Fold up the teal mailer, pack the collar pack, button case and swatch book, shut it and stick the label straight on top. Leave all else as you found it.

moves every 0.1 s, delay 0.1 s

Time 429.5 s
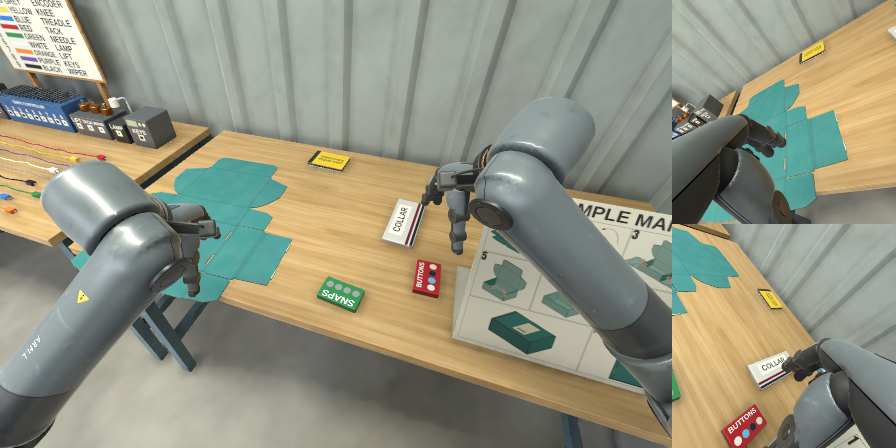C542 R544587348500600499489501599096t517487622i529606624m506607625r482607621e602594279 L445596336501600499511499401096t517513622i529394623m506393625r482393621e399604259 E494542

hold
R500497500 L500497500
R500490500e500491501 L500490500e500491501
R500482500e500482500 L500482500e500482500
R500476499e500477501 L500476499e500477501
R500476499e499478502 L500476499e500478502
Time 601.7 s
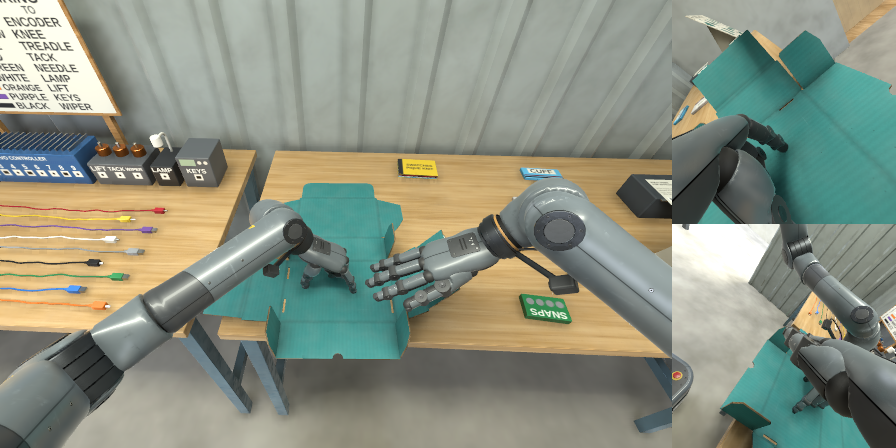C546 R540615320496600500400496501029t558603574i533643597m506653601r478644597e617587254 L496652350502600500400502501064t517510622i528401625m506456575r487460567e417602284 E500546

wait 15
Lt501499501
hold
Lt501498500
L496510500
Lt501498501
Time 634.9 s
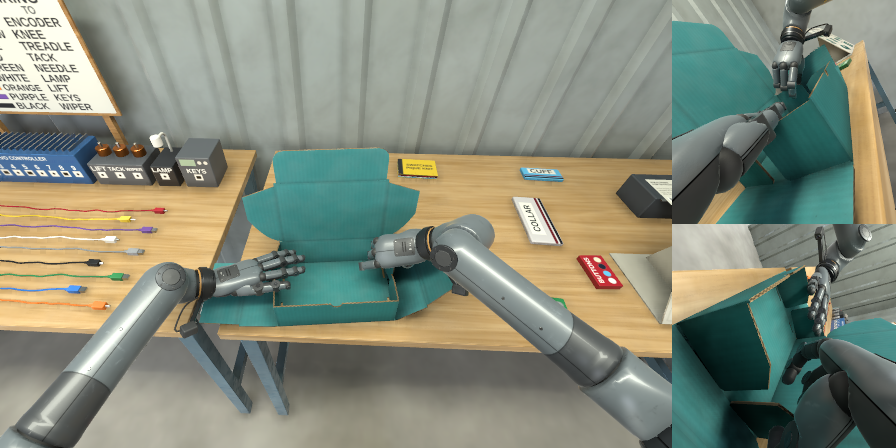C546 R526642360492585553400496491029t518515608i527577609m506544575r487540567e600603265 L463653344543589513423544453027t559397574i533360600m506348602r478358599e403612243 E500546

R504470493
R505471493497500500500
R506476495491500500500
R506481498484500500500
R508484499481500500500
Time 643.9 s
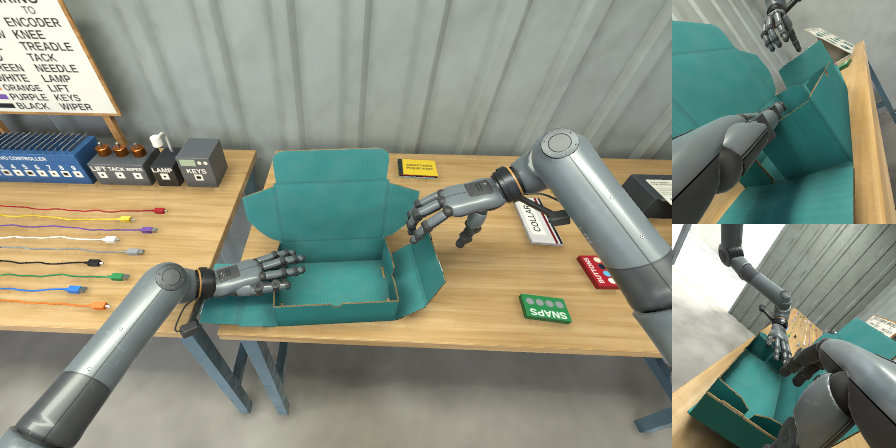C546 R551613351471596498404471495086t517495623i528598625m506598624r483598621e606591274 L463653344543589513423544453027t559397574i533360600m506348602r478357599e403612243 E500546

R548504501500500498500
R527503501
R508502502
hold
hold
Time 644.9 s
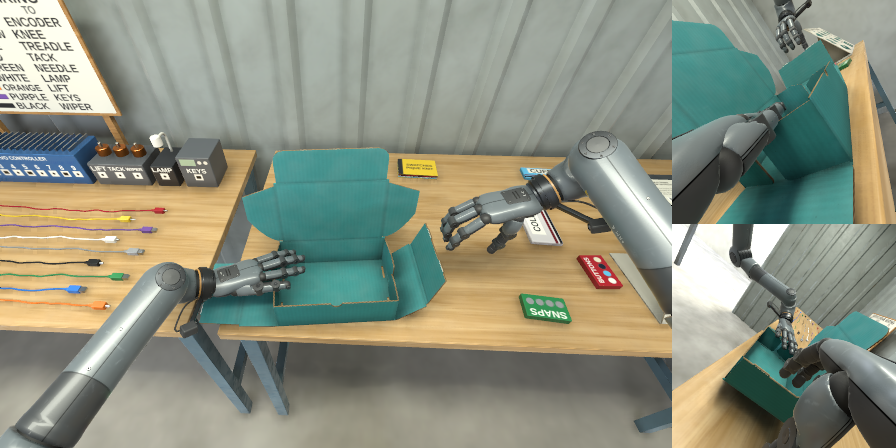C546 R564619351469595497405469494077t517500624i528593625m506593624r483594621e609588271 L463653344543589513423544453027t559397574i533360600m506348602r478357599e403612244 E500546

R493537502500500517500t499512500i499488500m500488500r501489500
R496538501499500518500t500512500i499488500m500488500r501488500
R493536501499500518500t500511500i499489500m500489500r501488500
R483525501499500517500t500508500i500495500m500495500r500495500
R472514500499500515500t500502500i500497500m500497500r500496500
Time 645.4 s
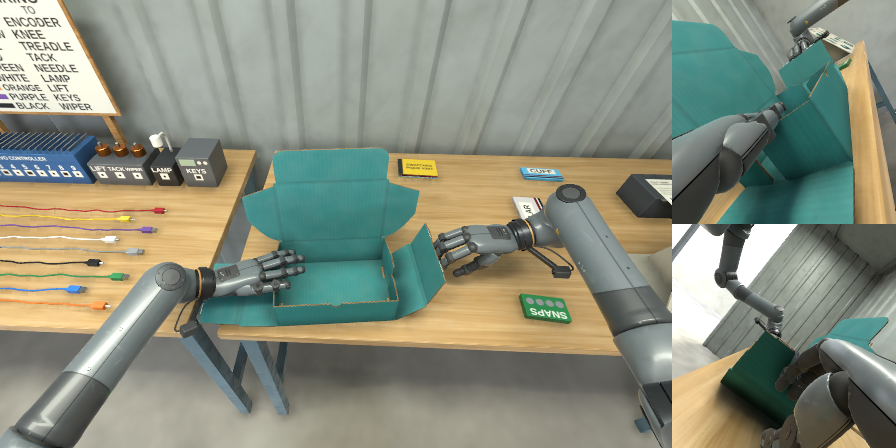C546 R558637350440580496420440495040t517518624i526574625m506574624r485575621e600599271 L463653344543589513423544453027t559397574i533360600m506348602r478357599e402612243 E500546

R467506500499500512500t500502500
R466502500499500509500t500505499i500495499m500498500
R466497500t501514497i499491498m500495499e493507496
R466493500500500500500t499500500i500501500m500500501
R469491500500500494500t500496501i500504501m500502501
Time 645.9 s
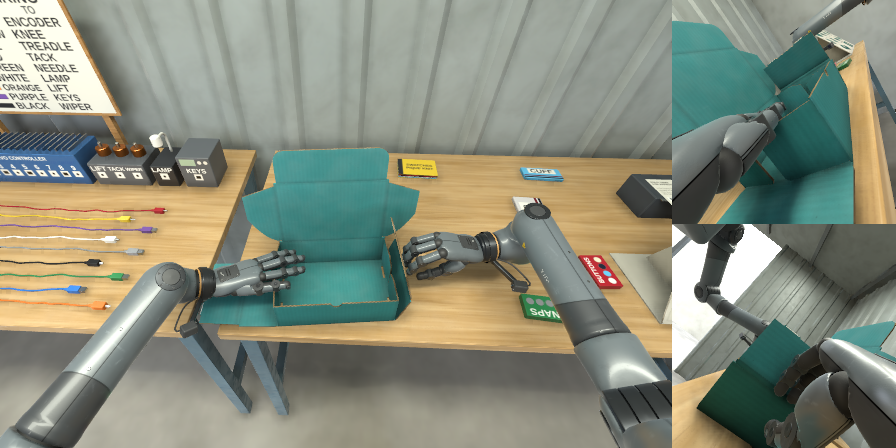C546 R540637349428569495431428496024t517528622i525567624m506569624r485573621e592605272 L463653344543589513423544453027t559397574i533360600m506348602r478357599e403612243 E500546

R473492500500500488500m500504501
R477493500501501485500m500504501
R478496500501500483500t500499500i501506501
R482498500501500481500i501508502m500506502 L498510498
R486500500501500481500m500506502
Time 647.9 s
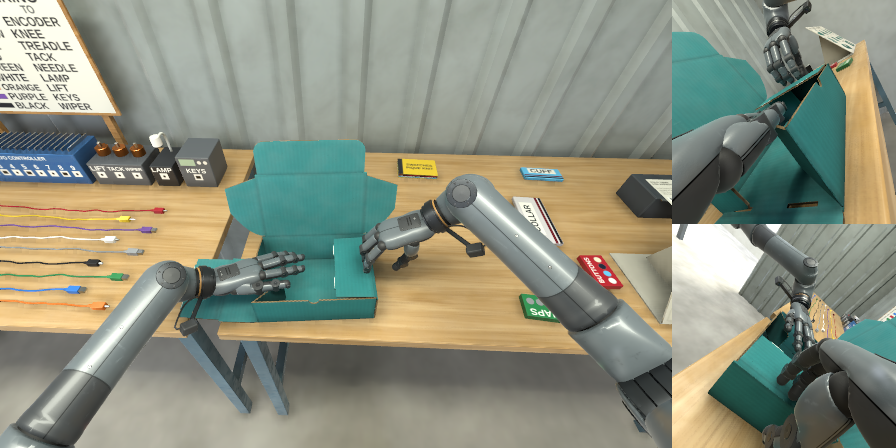C546 R524633350483598501402483494043t517520623i527585626m506576625r485573621e597598277 L463653344543590512423543452028t560398574i533360600m506348602r479363604e403612244 E500546

Ri499490499m500500501 L499504500
Ri499489499
Ri499489499m500501501
Ri499489499
Ri499488498
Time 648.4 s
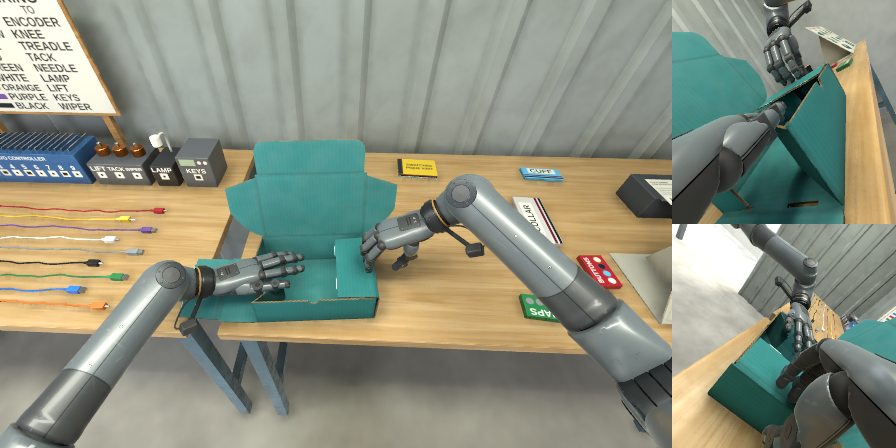C546 R524633350483598501402483494039t517520623i526579625m506572624r485573621e597598277 L463653344543590512423543452028t560398574i533360600m506348602r479363604e403612244 E500546

R501507501i499488498
Ri499488498m500505502
Ri499488498m500506502
R501506501499500502500i500497500m500504501
R496503500498501509500t500504500i500497500m500502501
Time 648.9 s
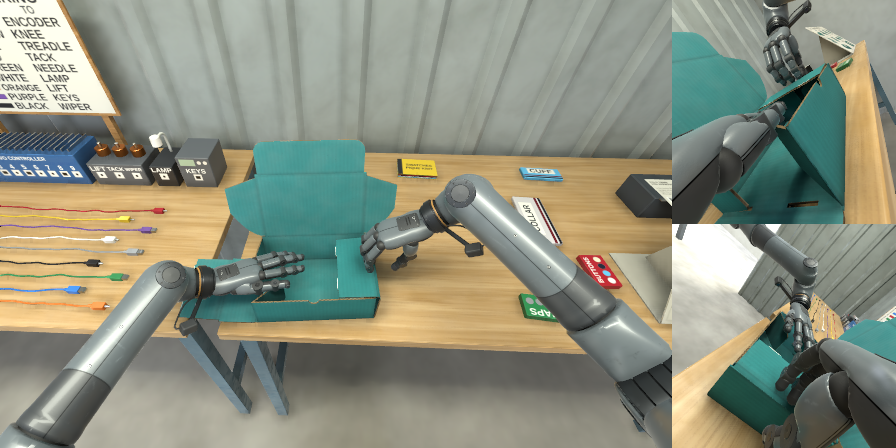C546 R524633350482598501402482494035t517520623i526574625m506569624r485573621e597598277 L463653344543590512423543452028t560398574i533360600m506348602r479363604e403612244 E500546

R490502500497501513500t500501500i500498500m500503501
R483505500498501512500i500498500
R481510500i500499500m500503500
R484515500500500495500m500504501
R488520500500500487500i500501500m500505502
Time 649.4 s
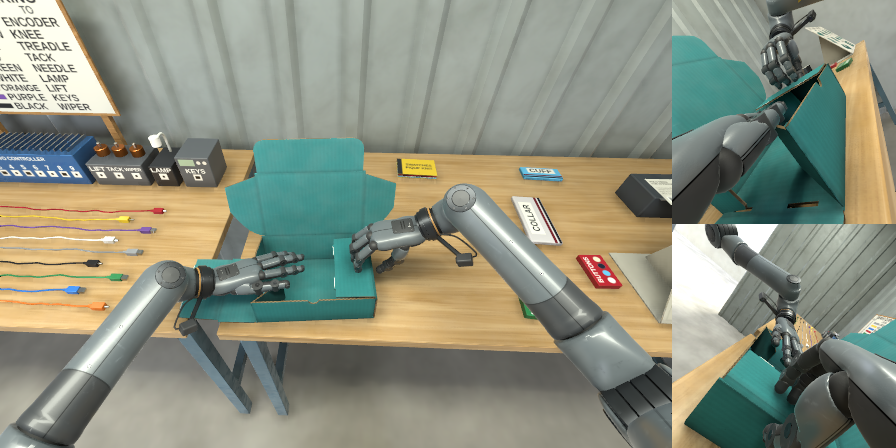C546 R516634349466594499406466497033t517522623i526572625m506570623r485573621e593603275 L463653344543590512423543452028t560398574i533360600m506348602r479363604e403612244 E500546

R492524500500500483500i500501500
R495527500500500480500
R498530500500500479500t500506500i500497500r500496500
R501532500499500482500t501511499i499494500m500496500r500495500 L500504500
R504532501498500488500
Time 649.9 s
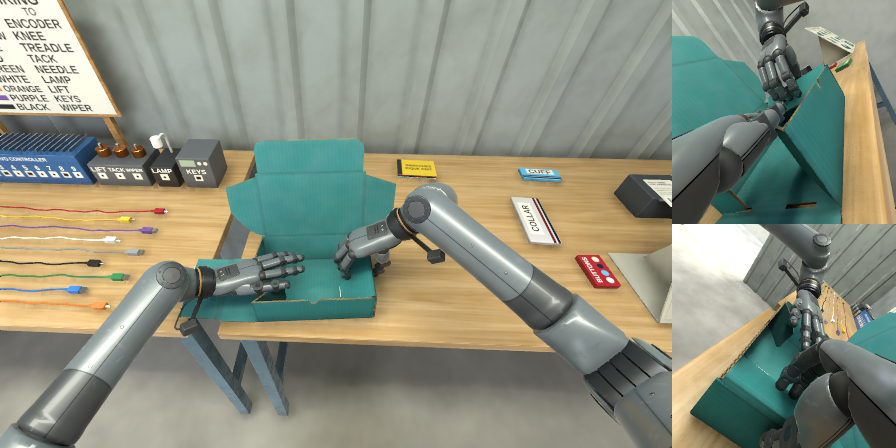C545 R512639351493600502400493496045t516514624i526576625m506576623r485571621e590600283 L463654345543590512423543452028t560398574i533360600m506348602r479363604e403612245 E500546

Rr500498500
R500504505499500500500 L500503505499500500500
hold
hold
R501504500i500496499r500498499
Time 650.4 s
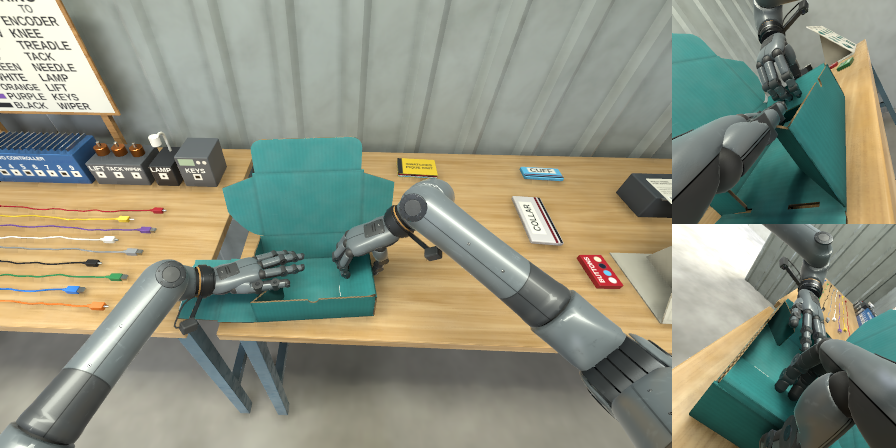C546 R511638350493600502400493495044t517514624i526574625m506575624r485570621e589599281 L463653344543590511424543452028t560398574i533360600m506348602r479363604e402612243 E500546

hold
hold
Rr500500501
Lr499493493
L500503499
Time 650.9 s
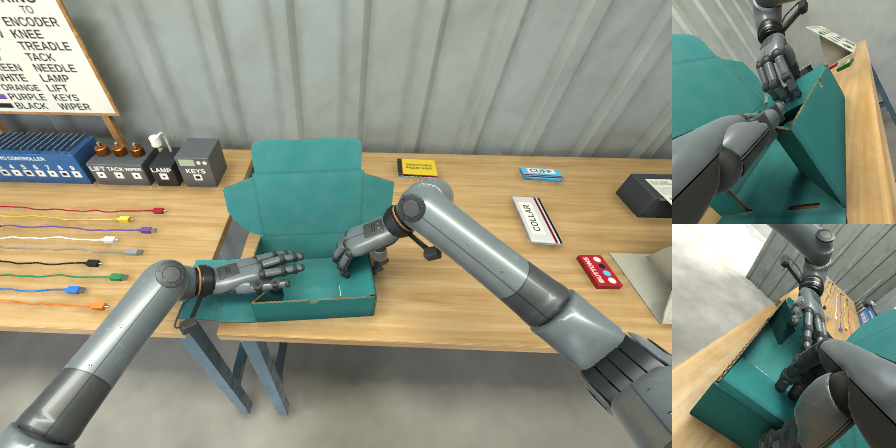C546 R511639350495600502400495496044t516514624i526574625m506575624r485569621e589599282 L463653344543590511424543452028t560398574i533360600m506348602r479363604e402612244 E500546

Rm500497499r500499500
hold
hold
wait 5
L498495498
L495488497
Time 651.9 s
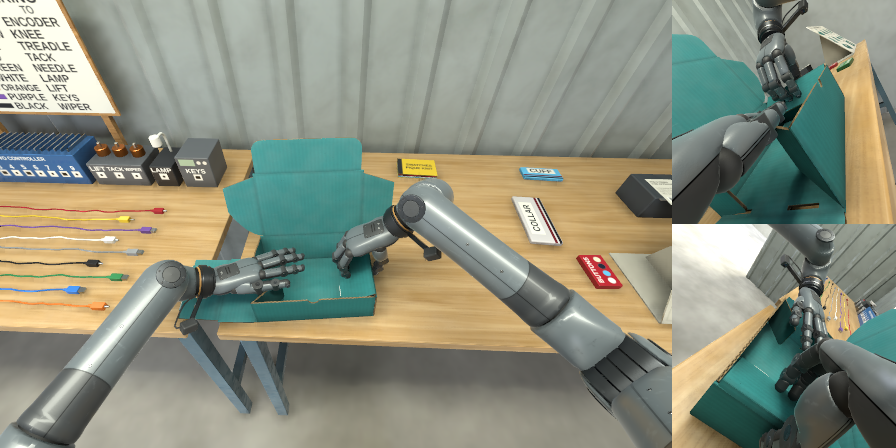C546 R512639350495600502400495496044t516514624i526573625m506575624r485569621e589599282 L463653344543590511424543452028t560398574i533360600m506348602r478356598e403612244 E500546

L490486498501500500500
L485489500502500500500
L481493501
L479497502501500500500
L483503504
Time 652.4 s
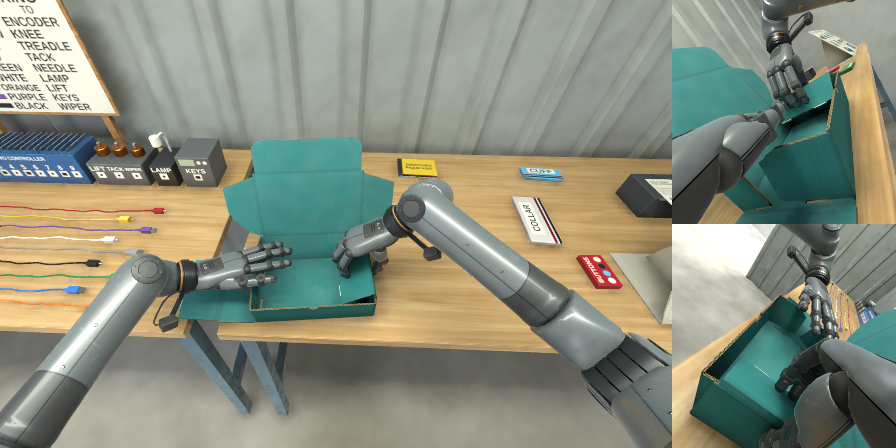C546 R512639350495600502400495496044t516514624i526574625m506575624r485569621e589599282 L456647344543589513424544452028t560398575i533360600m506348602r478356597e399610242 E500546

L490508505
L495510506499500500500
L498511506498500500500
L499511505498500500500
L499509503498500500500
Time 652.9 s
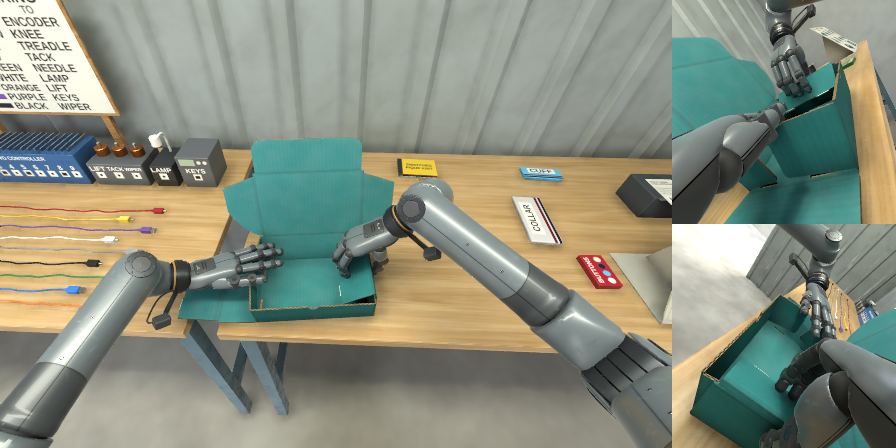C546 R512639350495600502400495495044t516514624i526574625m506575624r485569621e589599282 L452651346543590512424543452028t560398574i533360600m506348602r478356597e399610244 E500546

hold
L500506500r500500499
hold
Lr500501501
Lr500501502
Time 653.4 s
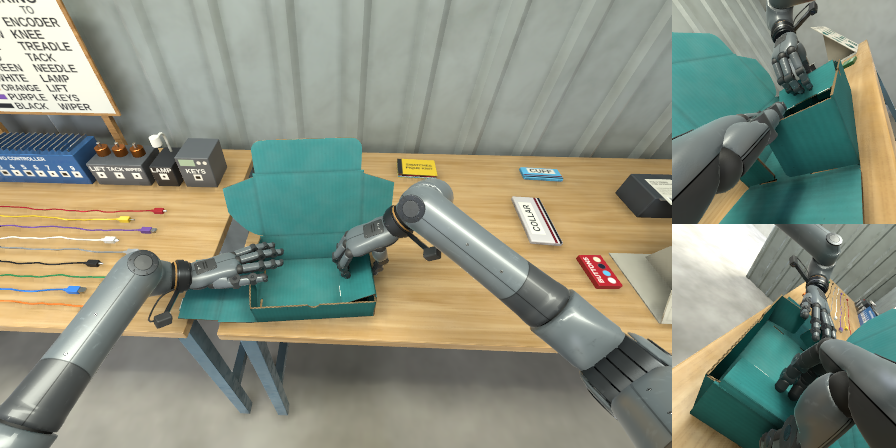C546 R511639350495600503400495496044t516514624i526574625m506575624r485569621e589599282 L451652347543589511424543451028t560398574i533360600m506348602r478355596e400610245 E500546

Lr500502503
L500507498
L500510497500501502500
L500512495r500502502
L501514494499501502500r500502503
L501514494r500503504
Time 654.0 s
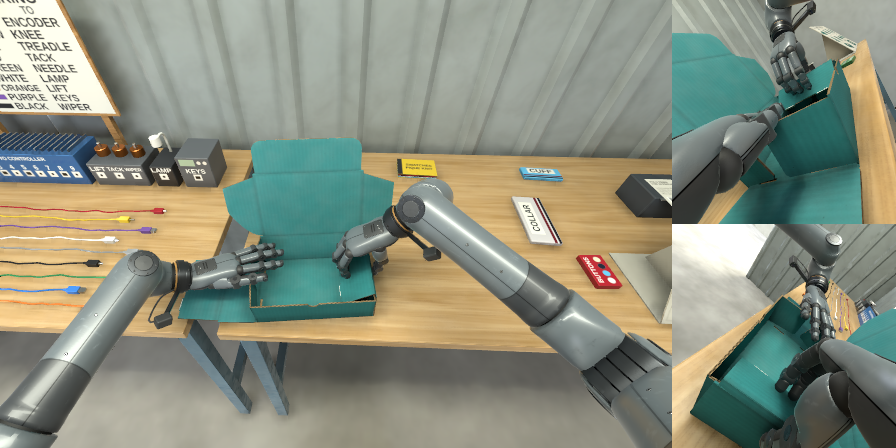C546 R511639351495600503400495496043t516514624i526574625m506575624r485569621e589599282 L451653347543590512424543452026t556396574i533360600m506348602r478355596e400610245 E500546

hold
Lr501506507
Lr501506507
Lr501506507
Lr501506507
hold
Lr501506507
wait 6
L500511495496501502500
L500508494493501502500
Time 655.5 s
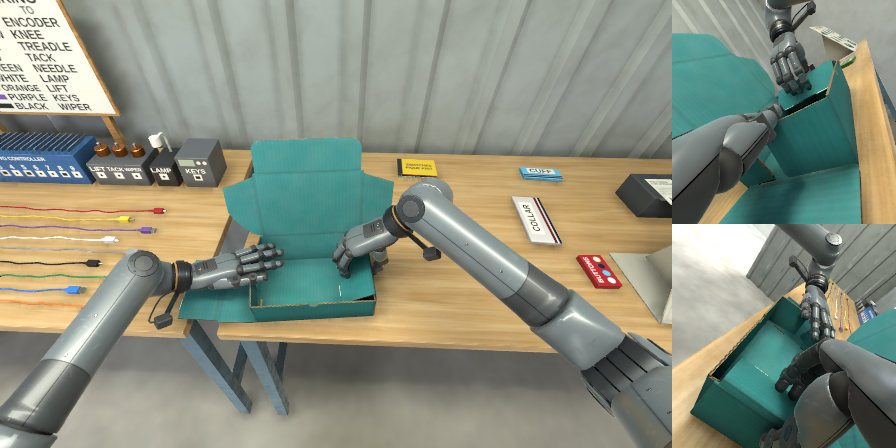C546 R511639351495600503400495496043t516515624i526574625m506575624r485569621e589599283 L451652347543589512424543452026t556396574i533360600m506348602r478355596e400610245 E500546

L500506494493501502500
L500506494493501501500
L501507494t499500500
Ri500495499m500498500 L501509492t501500500r500503504
L500510491
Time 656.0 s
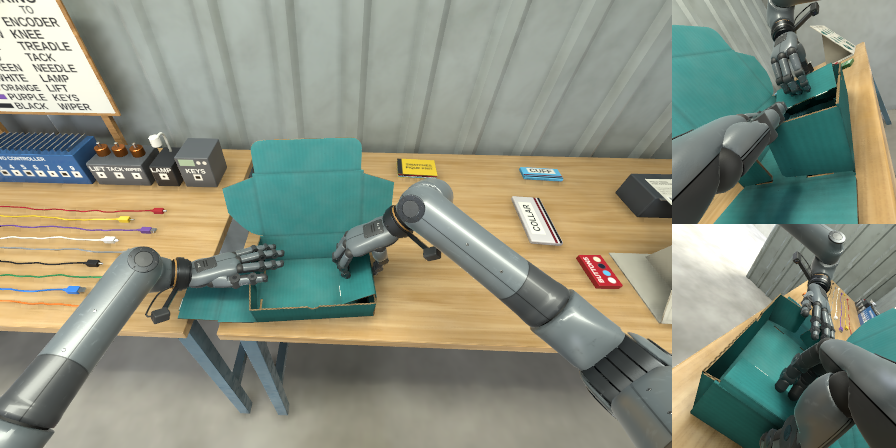C546 R511639350495600502400495496043t516515624i526574625m506575624r485569621e589599282 L452651345543590505423539450028t560398574i533360600m506348602r478355596e399609246 E500546

Rr500498499 L499511491t501500500
L500512491
L500512492r501506507
L501510494t504502500r500501500
L501510495t503501500r500501501
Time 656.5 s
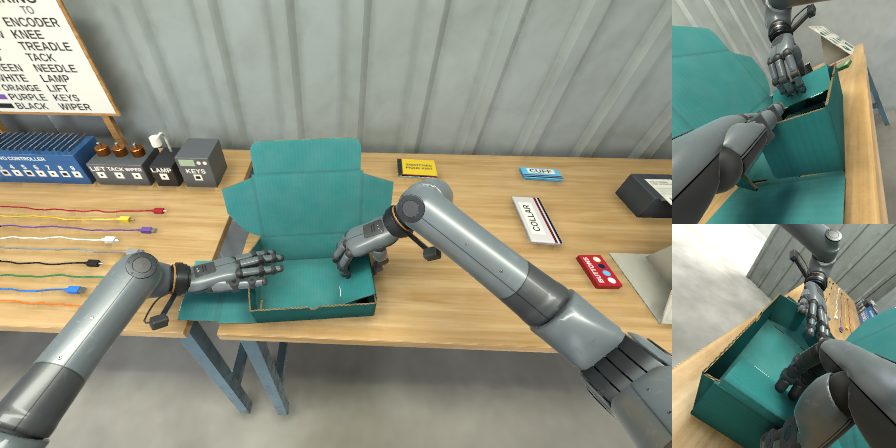C546 R512639350495600502400495496043t516515624i526573625m506575624r485569621e589599282 L452652342543590504423539449026t557396574i533360600m506348602r478358600e398609244 E500546

Lr500501502
hold
Lr500502502
Lr500502502
R501503501499500500500 Lt502501501
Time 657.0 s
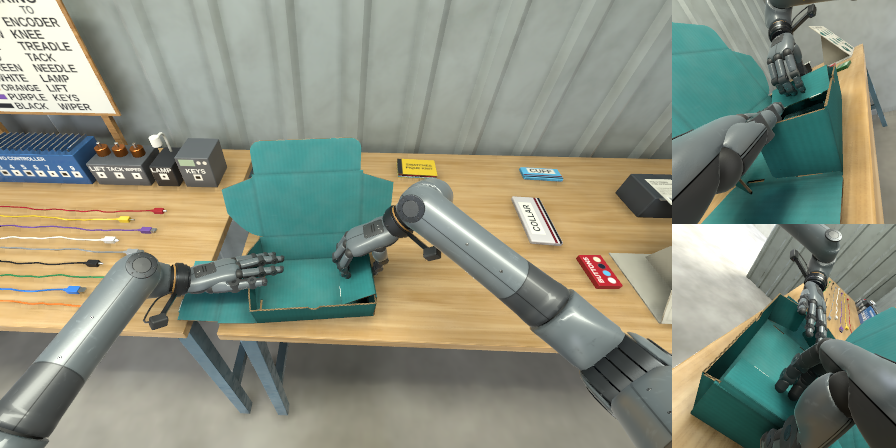C546 R512639350495600502400495496043t516515624i526573625m506575624r485569621e589599283 L452652342543590502423538448026t557396574i533360600m506348602r479359601e398609244 E500546

R504499502498499507500 L502509496r500501501
R507495502497498514500 L504509496
R507492502498498515500m500498500r500499500 L506510496
R506490502498499513500t501508499 L506510495t504502500
R505491501498500512500t501507499i500497500 L506510495t503501500
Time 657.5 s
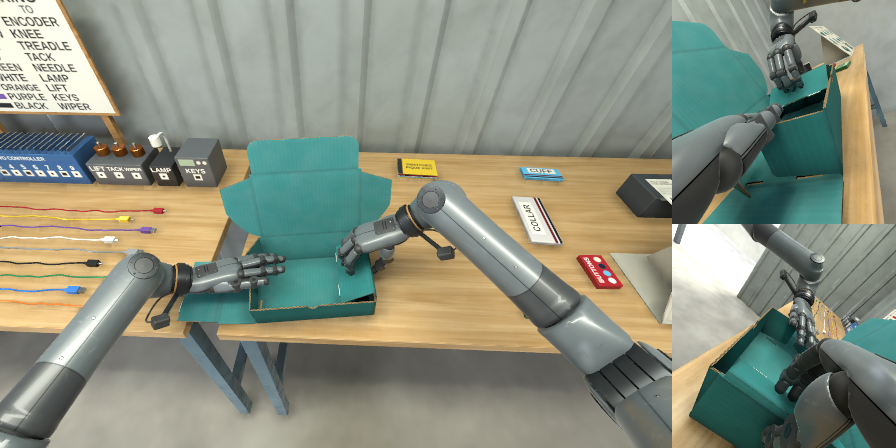C546 R513636351478598499403478493035t517521624i526571624m506573624r485569621e590600280 L453652342543590502423538448026t555396574i533360600m506348602r479361603e398609244 E500546

R505492501499500510500i500497500m500498500 L506506498r500501501
R503496500500500506500t500506499 L505505498
Rt500506499i500497500m500498500 Lr500502502
R500500501t500504499 L501506498500500501500
Rt500502500i500499500m500499500 Lr500502502
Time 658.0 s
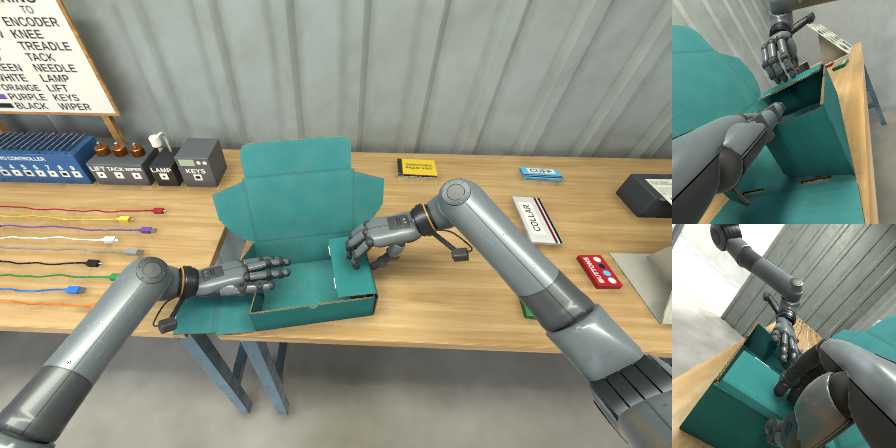C546 R515633351464593498407464494026t517527623i525567624m506571624r486568621e591602277 L455654341542591503423538449027t558397574i533360600m506348602r479362604e399610243 E500546

Rt500501500
Rt500499500r500501500
hold
R499501500i500501500
R499501499
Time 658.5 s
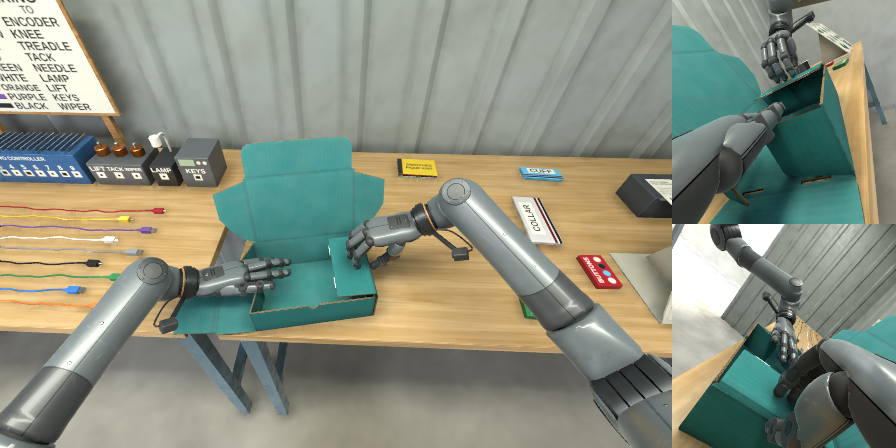C546 R515633351464593498407464494024t517527623i525566624m506570624r485569621e591602277 L455654341542591503423538449026t558396574i533360600m506348602r479364606e399610243 E500546

Rt500499500
Rr500501500
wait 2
Rt500500501 Lr499493493
Rr500501500
Lr499494493
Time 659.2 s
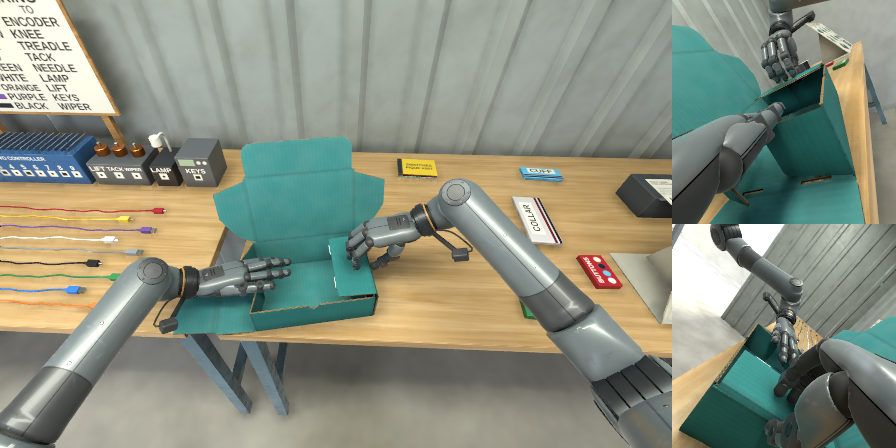C546 R515633351464593498407464494026t517526623i525567624m506570624r485570621e591602277 L455654341542591503423538449026t558396574i533360600m506348602r479362604e399610243 E500546

Lr499496495
Lr500497497
hold
L500505498
hold
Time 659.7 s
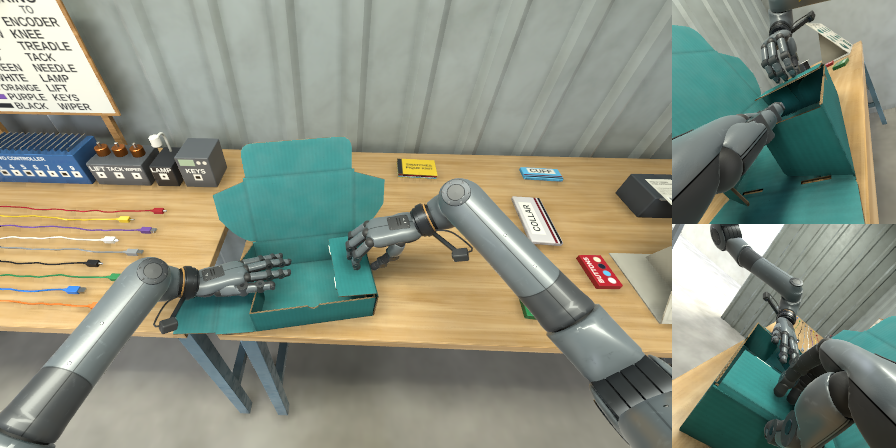C546 R515633351464593498407464494027t517526624i525567624m506570624r485571621e591602277 L455654341542591503423538449026t557396574i533360600m506348602r478355597e399610243 E500546

hold
L499504501505500501500
L499503504510500502500
L499501505513501502500r500503503
L499500505514501502500
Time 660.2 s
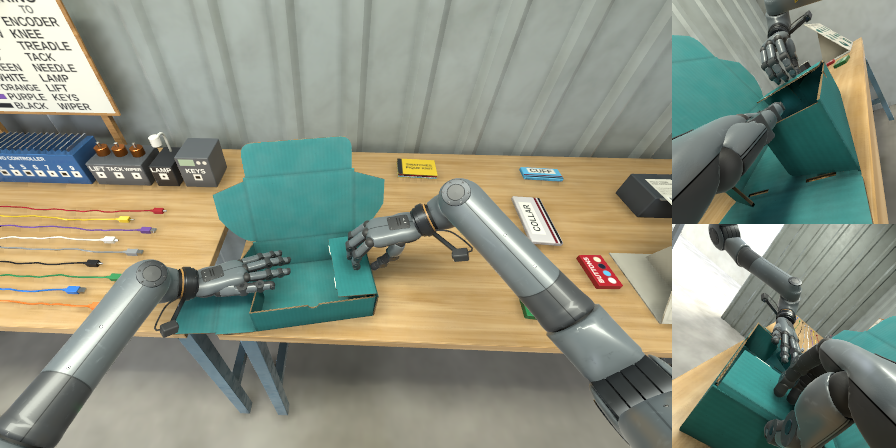C546 R515633350464593498407464494027t517526624i525567624m506570624r485571621e591602277 L455653343541591512422541452026t557396574i533360600m506348602r478355596e400610242 E500546

L499500506514500503500
L499500506513500503500r500502502
Lr500502502
L500502501503500501500r500502502
Lr500501502
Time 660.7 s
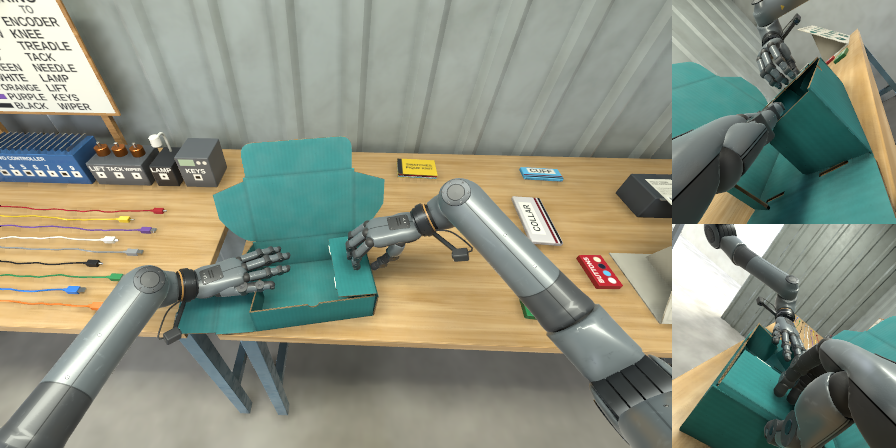C546 R515633351465593498407464494027t517526624i525567624m506570624r485571621e591602277 L454652346538588528421547461026t558397574i533360600m506348602r479359601e401612239 E500546

L500503500501500500500
Lr500499499
L500503499r500498498
hold
L497503501r500497497
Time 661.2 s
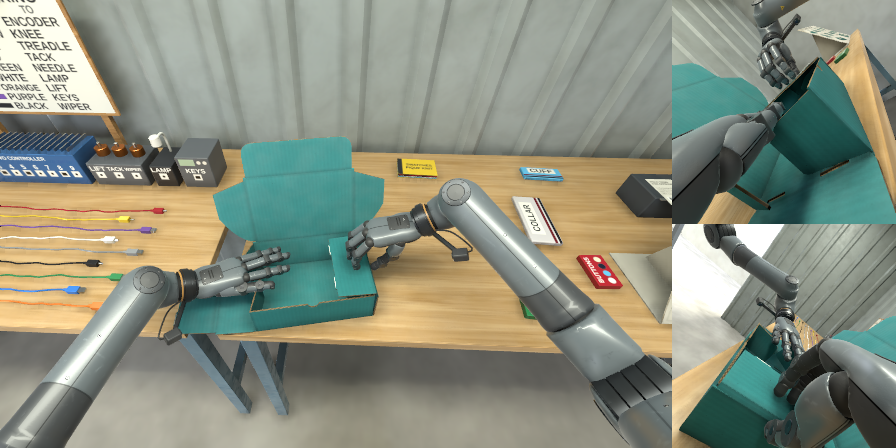C546 R515633351465593498407464494027t517526624i525567624m506570624r485571621e591602277 L455652346538588529421547461026t558396574i533360600m506348602r479359601e402612239 E500546

L493503503r500499499
L492503503499500500500
L493503502497500500500
L496503500494500500500
L499504497492500499500
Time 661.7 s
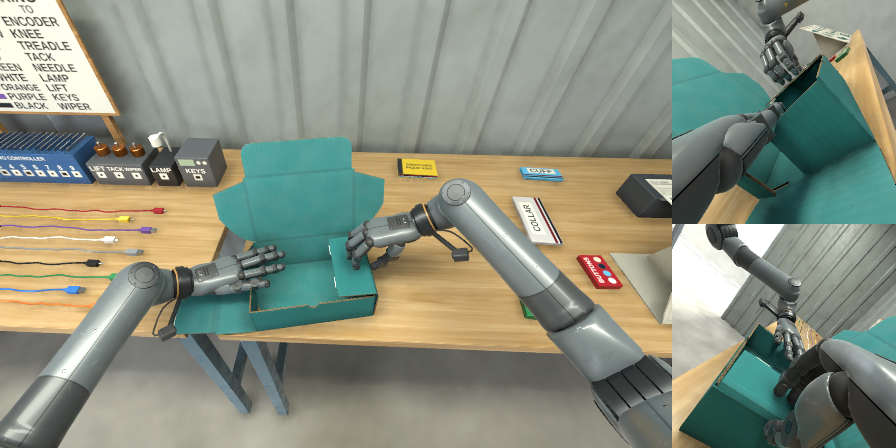C546 R515633350464593498407464494027t517526624i525567624m506570624r485571621e591602277 L451653347539589526421546459027t558397574i533360600m506348602r478357600e401611240 E500546

L502504495493500499500
L503503495495500500500
L504503495496500500500r500498498
L505504494496500500500r500497497
L505504494496500500500
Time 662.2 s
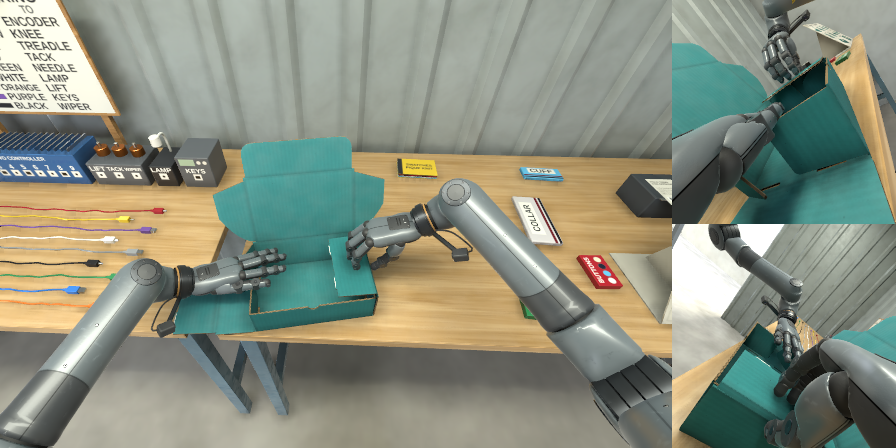C546 R515633350465593498407464494027t517526624i525567624m506570624r485571621e591602277 L453653345540590516422542454026t557396574i533360600m506348602r478357599e400610242 E500546

L504504494497500500500r500500499
L504504494497501499500r500503503
L504504494497501500500
L504504494497500500500r500502503
L504505493498500500500r500502503
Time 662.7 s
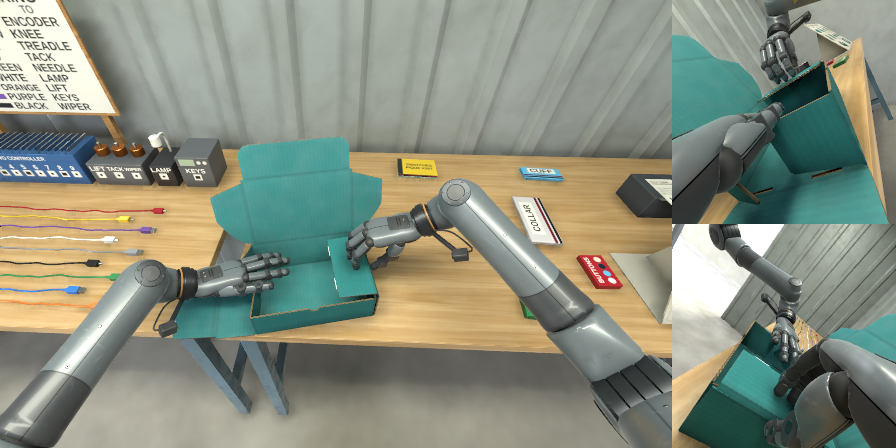C546 R515633350464593498407464494027t517526624i525567624m506570624r485571621e591602277 L455654342541591509422540451026t557396574i533360600m506348602r478358599e400610242 E500546

Lr500503503
Lr500501501
L501505497500501500500r500498498
Lr500497497
hold
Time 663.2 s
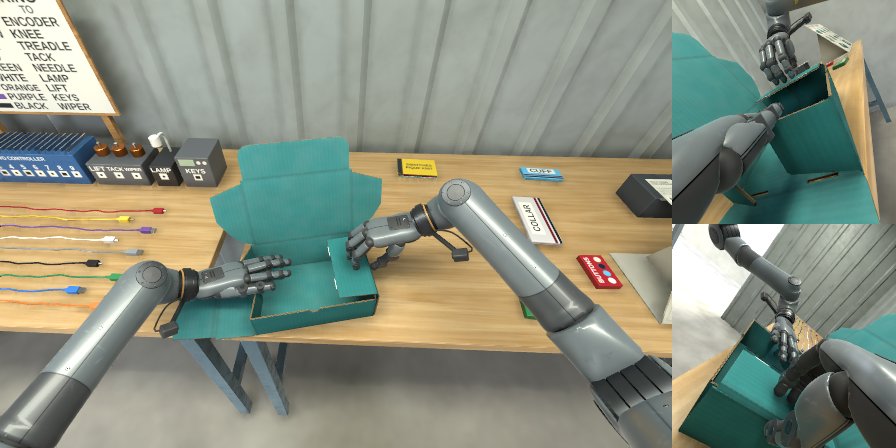C546 R515633350464593498407464494027t517526624i525567624m506570624r485571621e591602277 L456654341542591507423540450026t556396574i533360600m506348602r478358600e399610241 E500546

L500504498
L500497496
L499490495501500501500
L496487494505498501500
L493488493509495501500r500498498
L491492493512493501500r500498497
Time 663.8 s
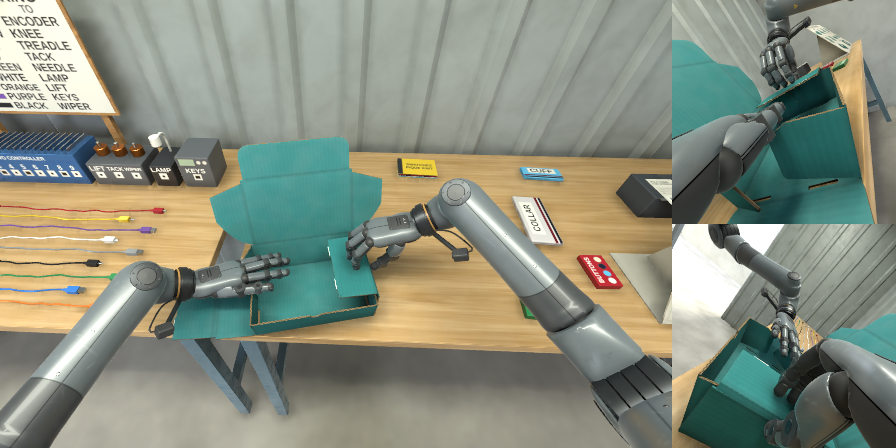C546 R515633350464593498407464494027t517526624i525567624m506570624r485571621e591602277 L454649339540591512423541451027t558397574i533360600m506348602r478357599e398609235 E500546

L490497495512493501500r500497497
L491504500510495501500
L493509505506498501500
L496510508502499500500r500499498
L498509508r500500499
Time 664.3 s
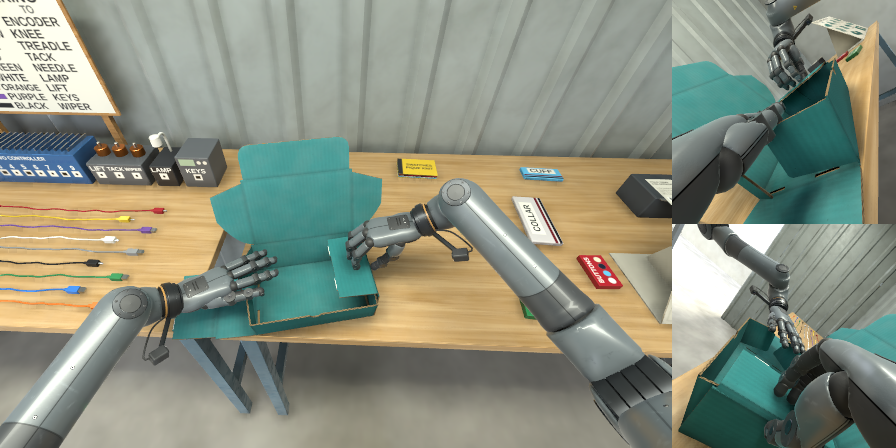C546 R515633351464593498407464494027t517525624i525567624m506570624r485571621e591602277 L450650339537588530427548451027t558397574i533360600m506348602r478355596e400610228 E500546

L499509508r500501501
L499508507
L499506504
hold
hold
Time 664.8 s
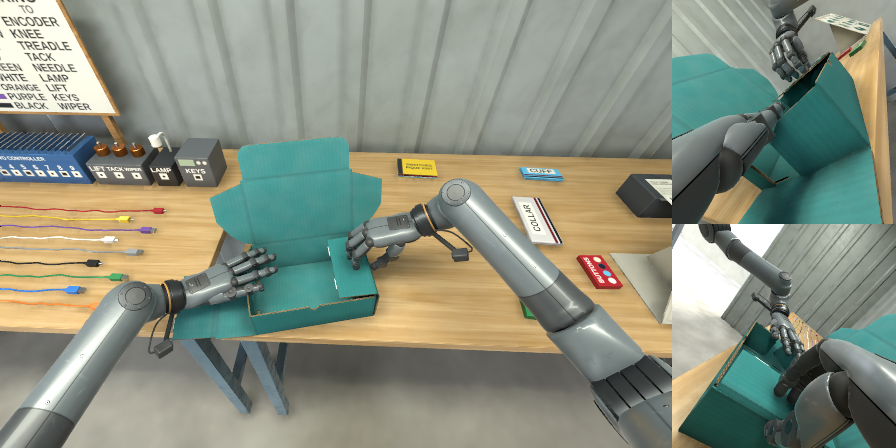C546 R515633350464593498407464494027t517525624i525567624m506570624r485571621e591602277 L449652343538588530428548451026t557396574i533360600m506348602r478356597e401611231 E500546

L500503497494500500500
L501504495489500499500
L502504495490500499500
L503504494494501499500
L503505493495501499500r500502502
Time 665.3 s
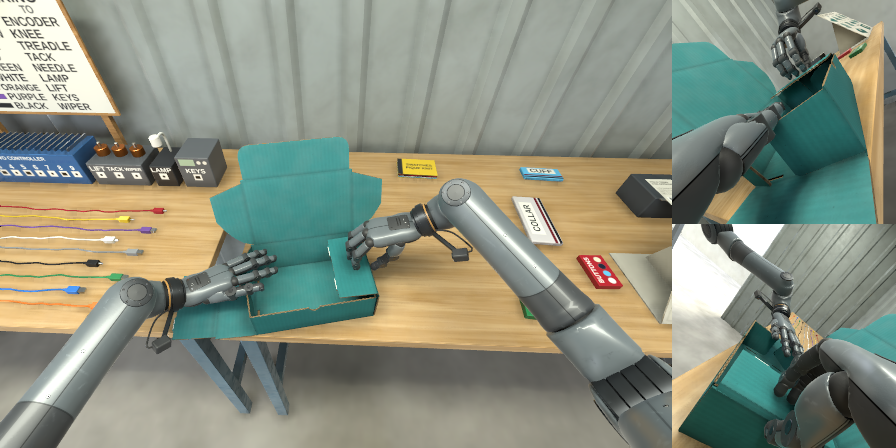C546 R515633351464593498407464494027t517525624i525567624m506570624r485571621e591602277 L449653341539590521428544446027t558397574i533360600m506348602r478355596e399610233 E500546

L503506493495500500500r500503503
L503506493495500500500r500503504
L503507492496501500500
L503507492496501500500r500500501
L503505494497500500500
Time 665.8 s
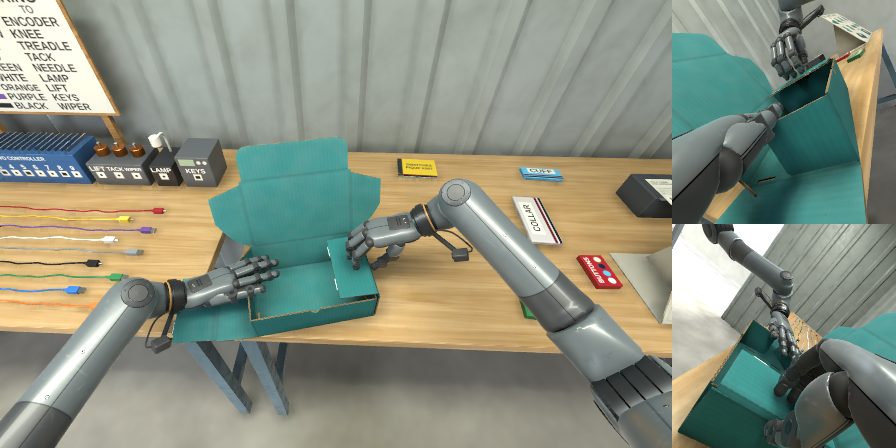C546 R515633350464593498407464494027t517526624i525567624m506570624r485571621e591602277 L451653338541590514429541442026t556396574i533360600m506348602r478358599e399610233 E500546

L502504496498500500500
Lr500498497
hold
Lr500497497
L500501499r500497497
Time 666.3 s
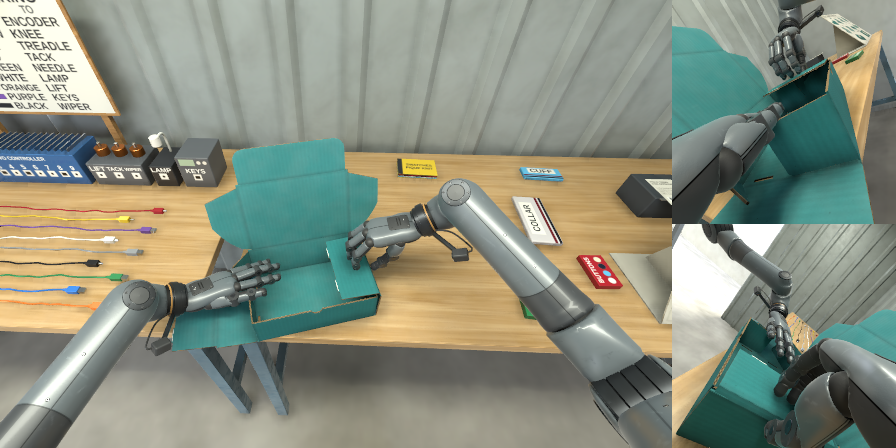C546 R515633350464593498407464494027t517526624i525567624m506570624r485571621e591602277 L451654336541590511429539441026t557396574i533360600m506348602r478357599e399610232 E500546

L500493498
L500483498500501501500r500498497
L500477498502502503500
L499475498503503505500
L498475498504505508500
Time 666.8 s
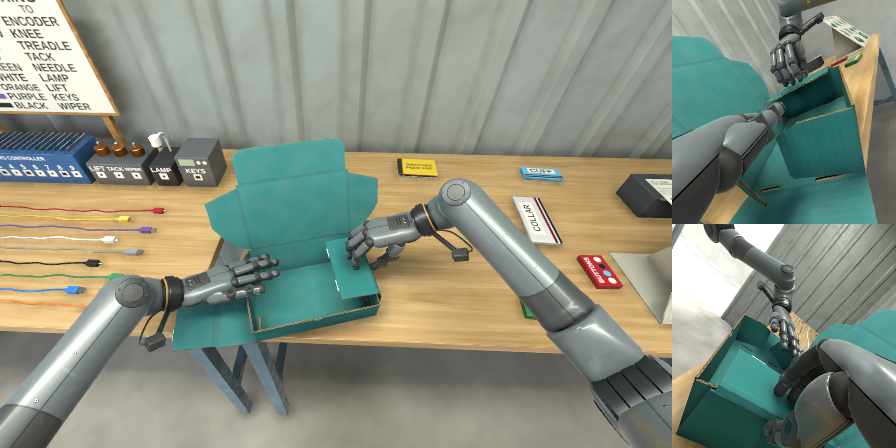C546 R515633350464593498407464494027t517525624i525567624m506570624r485571621e591602277 L451648336540591511428538442027t558397574i533360600m506348602r478355597e397608232 E500546

L498474499506507510500
L498474499508508512500
L498474499508509513500
L498474499508509512500
L497475499508508512500
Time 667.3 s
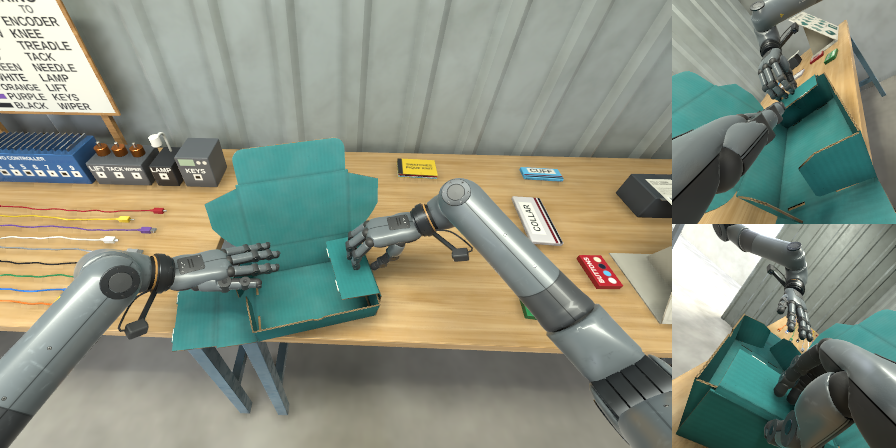C546 R515633350464593498407464494027t517525624i525567624m506570624r485571621e591602277 L449634335523596518415529457027t558397574i533360600m506348602r478356597e390601234 E500546

L497476498507508513500
L498477498507508512500
L499486499504505507500
L499495500
hold
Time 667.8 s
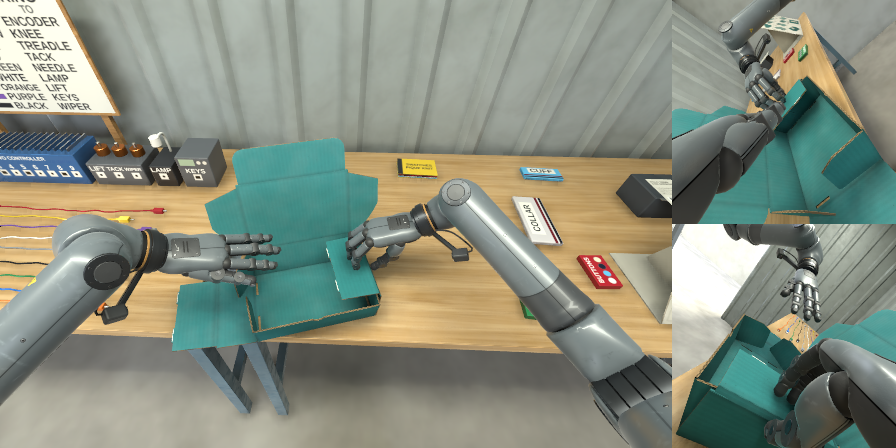C546 R515633350464593498407464494027t517526624i525567624m506570624r485571621e591602277 L447622335506596529405515472027t558397574i533360600m506348602r478356597e384595237 E500546

hold
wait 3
L500499499
hold
L500500500
hold
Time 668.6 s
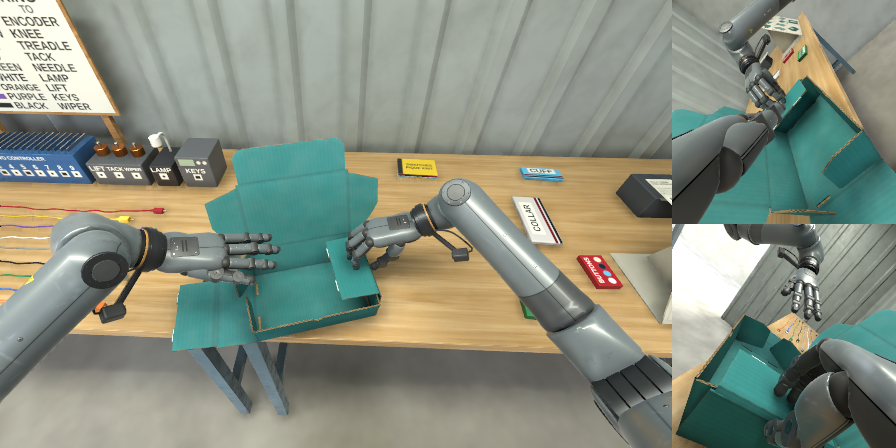C546 R515633350464593498407464494027t517526624i525567624m506570624r485571621e591602277 L447622335506596528405515472027t558397574i533360600m506348602r478356597e384595237 E500546

hold
Lt503502501i500501501m500501501
Lt517517510i499509508m500518514r500504504
Lt521545528i498521517m500570521r504541523
Lt501573543i497527518m500600489r508585510
Lt459589540i497523513m500581460r508593468
Lt445571522m500536458r504558449
